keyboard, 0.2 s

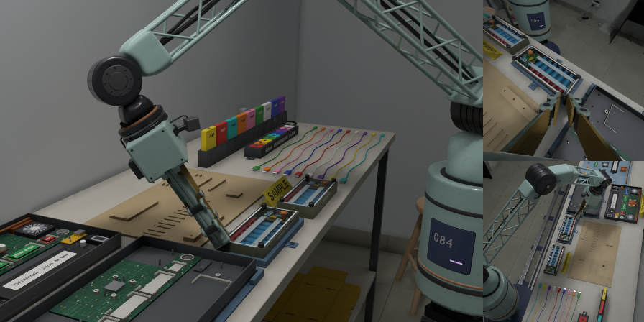R -40 430 996, 52 85 7, 12 1 -99, 17. Base. Camera 1299, 1 28 96, 100 -2 0

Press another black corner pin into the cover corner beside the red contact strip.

> z9
